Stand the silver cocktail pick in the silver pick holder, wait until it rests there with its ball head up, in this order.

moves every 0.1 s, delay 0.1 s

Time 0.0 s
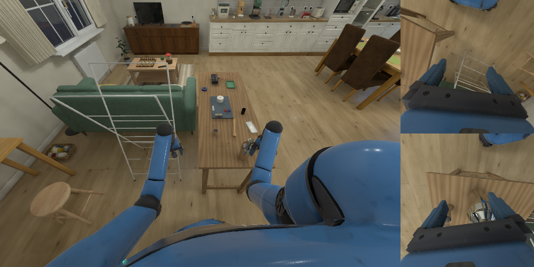C551 R587684360500600500404500471094e557648289 L455676350500600500404500471094e445642274

hold
B500501498
B501504493
B503508485
B505512478
B506515471
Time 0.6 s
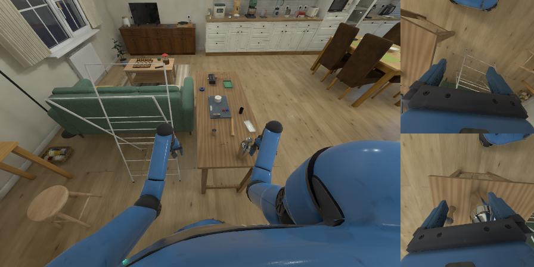C551 R587684360500600500404500471094e556648290 L454676350500600500404500471094e445642273

B508518464
L499500500 B509522457
R500500500 B510526451
B512528445
B513530439
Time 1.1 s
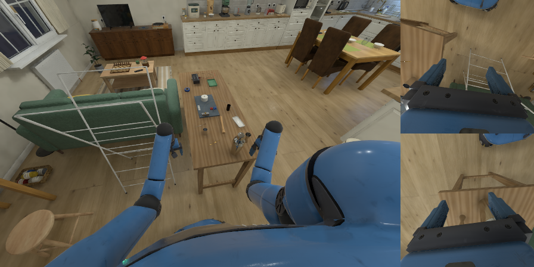C551 R587684360500600500404500471094e557648291 L454676350500600500404500471094e446642273

B514533435
B515535431
B517537427
B517539423
B518540421
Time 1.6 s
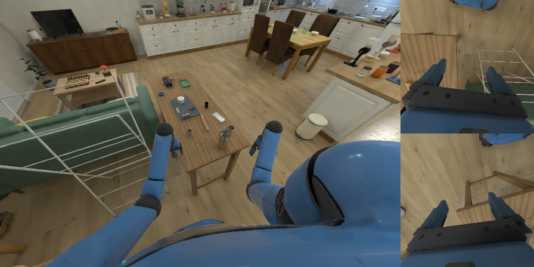C551 R587684360500600500404500471094e557648291 L454676350500600500404500471094e446642273

B518541420
B519541418
B519541417
B519541418
B518541419
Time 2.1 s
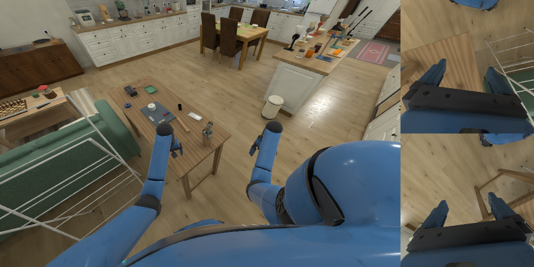C551 R587684360500600500404500471094e557648292 L455676350500600500404500471094e446642273

B518540420
B518540422
B517538426
B515536429
B514533433
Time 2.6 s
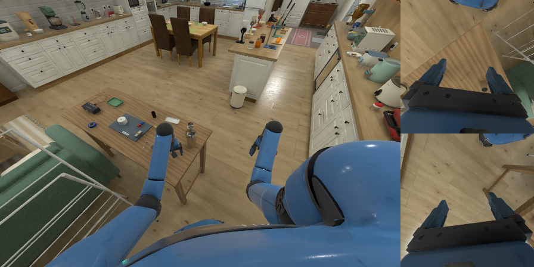C551 R587684360500600500404500471094e557648291 L455676350500600500404500471094e446642273

B514532437
B513529443
B511526449
B509523455
B508520461
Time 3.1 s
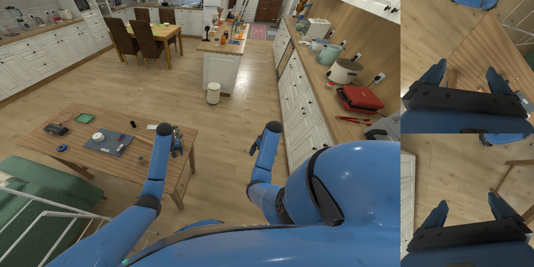C551 R587684360500600500404500471094e557648290 L455677350500600500404500471094e446642273

B507517468
B505513475
B503509482
B502505489
hold
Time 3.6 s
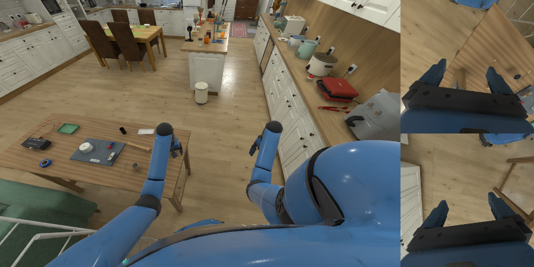C551 R587684360500600500404500471094e557648289 L455677350500600500404500471094e446642274

hold
hold
hold
hold
hold
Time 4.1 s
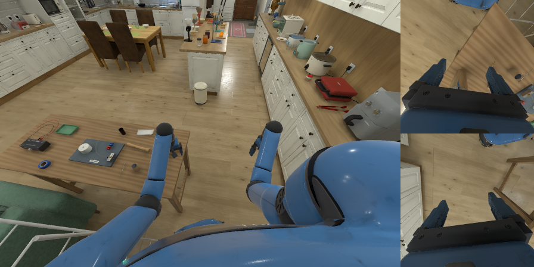C551 R587684360500600500404500471094e556648289 L454676350500600500404500471094e445642274

R500502500 L500502500
R500507500e500508500 L500507500e500508500
R500514499e500516500 L500514500e500516500
R500520500e500520500 L500520500e500520500
R500525500e500520499 L500524500e500521499
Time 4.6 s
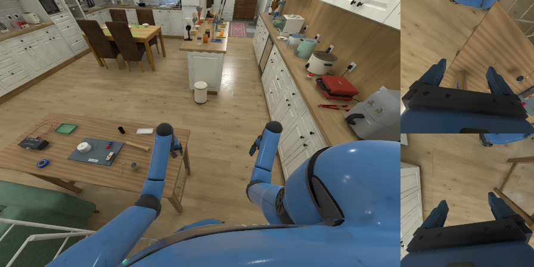C551 R587684360500600500404500471094e557647289 L454677350500600500404500471094e445641274

R500525500e500521499 L500525500e500521499
R500521500e500521500 L500521500e500521500
R500520500e500521500 L500520500e500521500
R500520499e500521500 L500520500e500521500
R500521499e500521500 L500521500e500521500
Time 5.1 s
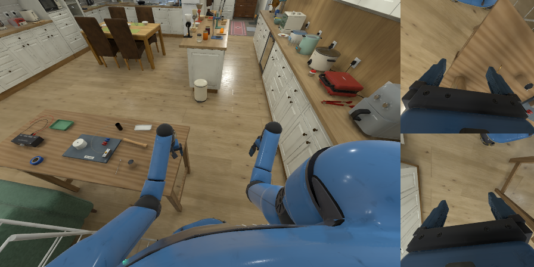C551 R587685360500600500404500471094e557647289 L455678350500600500404500471094e445641274

R500520500e500520500 L500520500e500521500
R500519500e500520500 L500519499e500520500
R500519500e500520500 L500519499e500520500
R500520500e500520500 L500520500e500520500
R500518500e500520501 L500518500e500520501
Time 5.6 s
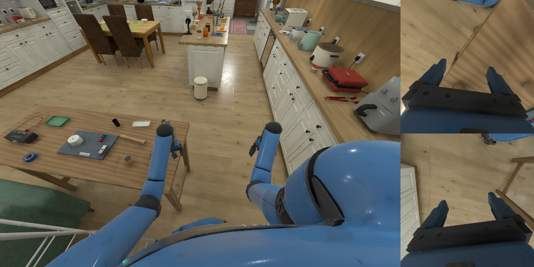C551 R587685360500600500404500471094e557647289 L454678350500600500404500471094e445641273

R500513500e501519502 L500513500e500519502
R500506500e501512501 L500506500e500511501
hold
hold
hold
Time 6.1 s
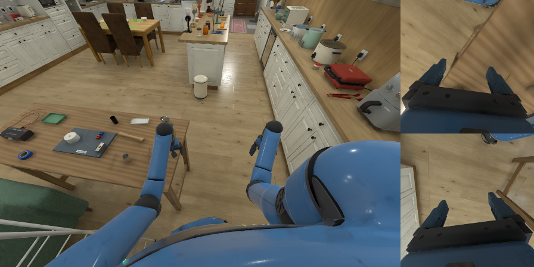C551 R587684360500600500404500471094e557648289 L454676350500600500404500471094e445642274

hold
hold
hold
hold
L499496498502493500462
L497493496504485499500
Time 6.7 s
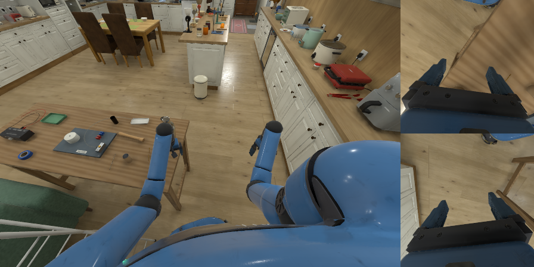C551 R587684360500600500404500471094e557648289 L454676350500600500404500471094e445642274

L492490495506478498500
L486488495507473498500
L478487496507471497500
L471487497507470497500
L463487498506470497500
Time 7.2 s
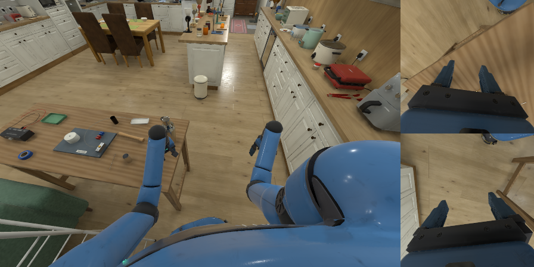C551 R587684360500600500404500471094e557648290 L448671348501599512425509434056e442645268

L457488498505470497500
L453489498504470497500
L451490499503471497500
L450491499503472497500
L450493498502473497500
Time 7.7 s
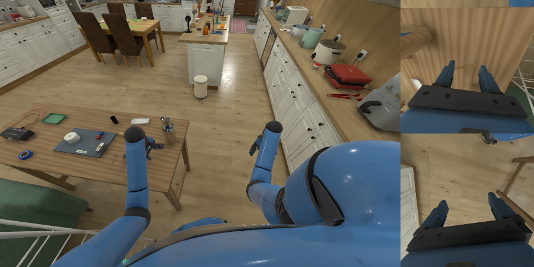C551 R587684360500600500404500471094e557648289 L424664347498598521474519405056e435646266

L450495498500474497500
L449497498499474497500
L449498497499473497500
L450500496498473497500
L451501496497472496500
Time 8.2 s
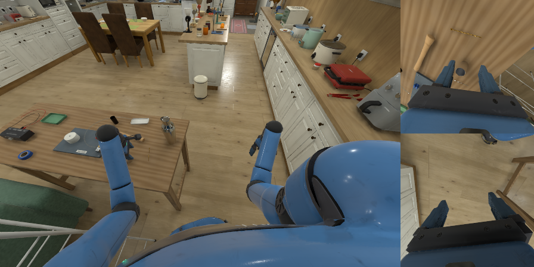C551 R587684360500600500404500471094e557648289 L396662346494598519525520405056e424643269

L453503496496470495500
L457505496495470495500
L462506496494470494500
L468508498493470494500
L472509502494470495500
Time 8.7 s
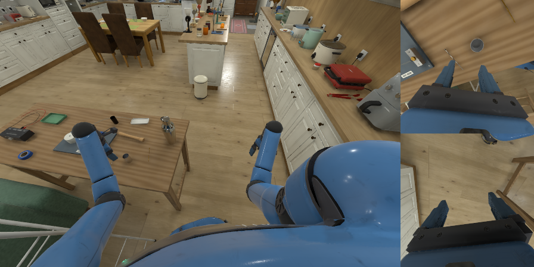C551 R587684360500600500404500471094e557648289 L371664344497600507574507433056e411635276

L474511510496470498500
L475513517499469500500
L481515521500471500500
L487515521501474500500
L493513518501479501500
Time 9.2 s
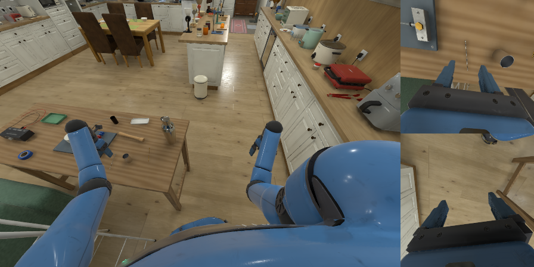C551 R587684360500600500404500471094e557648289 L358671350501600499599499485056e401623285

L498510513501485501500
L500505507500492501500
hold
hold
hold
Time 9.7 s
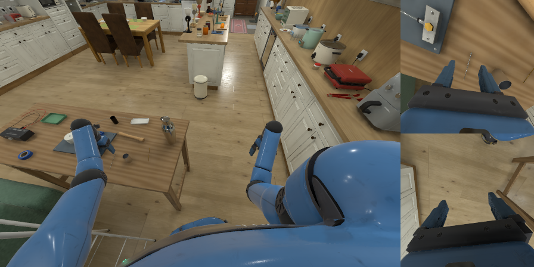C551 R587684360500600500404500471094e557648289 L356676356500600499600500509056e399617289

hold
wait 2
L502509497501500500464
L504518494501501500500
L504524492500502500500
L504526493500502500500
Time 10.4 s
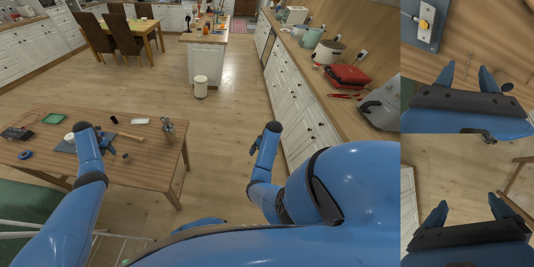C551 R587684360500600500404500471094e557648289 L356680354500600500600500508052e400620287

L503523495
L501518497500501500500
L500512499
L500507500
hold
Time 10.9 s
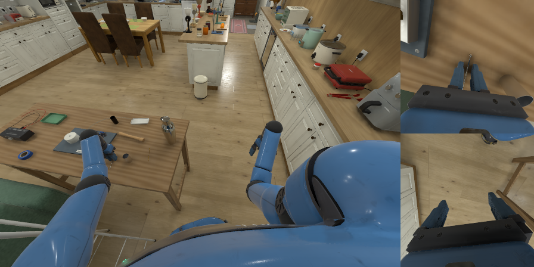C551 R587684360500600500404500471094e557648289 L358691352500600500600500506020e401622286

L500505500
hold
hold
L500503500500500500492
L500502500500500500480
hold
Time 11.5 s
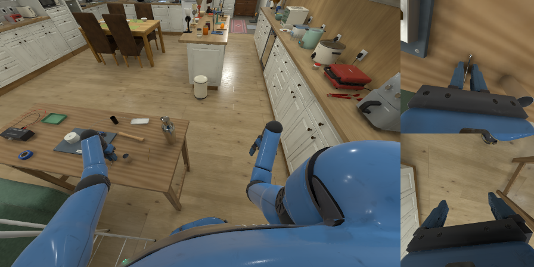C551 R587684360500600500404500471094e556648290 L357691352499600500600501506020e401622286

hold
hold
hold
hold
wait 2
L501496500
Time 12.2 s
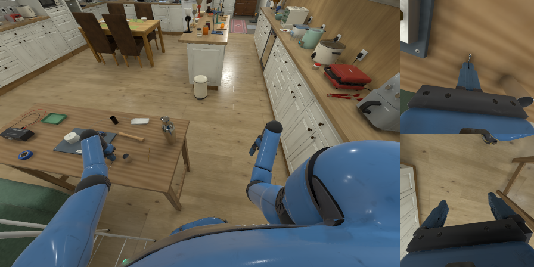C551 R587684360500600500404500471094e557648290 L357691352500600500600500506001e401622286

L501489500
L500482501
L500479500
L500481499
L500486499
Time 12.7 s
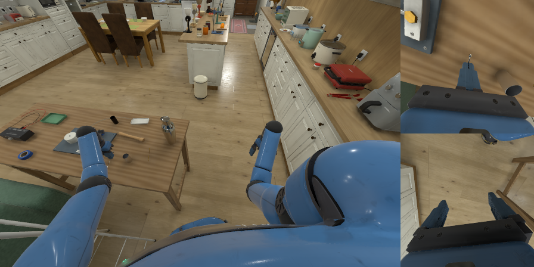C551 R587684360500600500404500471094e557648289 L358683352499600500600500506001e402623285

L500493499
L500498500
hold
hold
L502494506506500500500
L505487512512501500500
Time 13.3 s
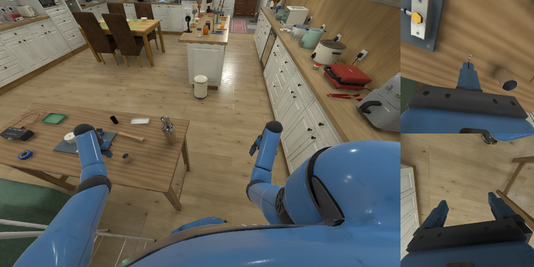C551 R587684360500600500404500471094e557648289 L358681352500600500600500506001e402623285

L508482515517501501500
L511478516521500502500
L516474514523500502500
L519472511525500502500
L521471507528499502500
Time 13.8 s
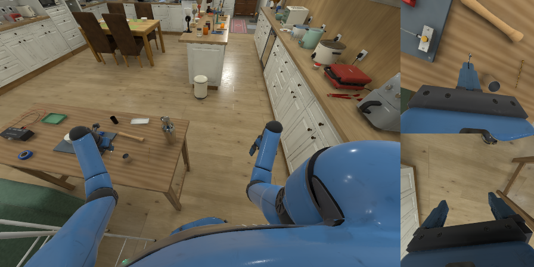C551 R587684360500600500404500471094e557648289 L363670360497594533600501505001e408634276

L522470502529498502500
L521472495530497502500
L517476490530497502500
L512483487528497502500
L506488486525497502500
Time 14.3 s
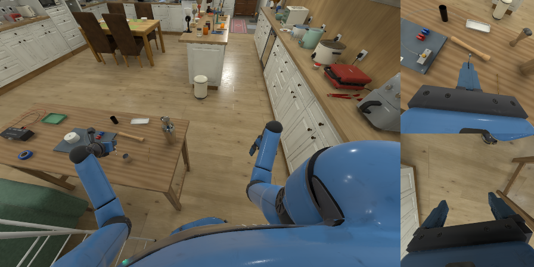C551 R587684360500600500404500471094e557648289 L374655359492564577600502510001e421649254

L501494486520497501500
L498498489514497501500
L498500494508498501500
hold
L500501500
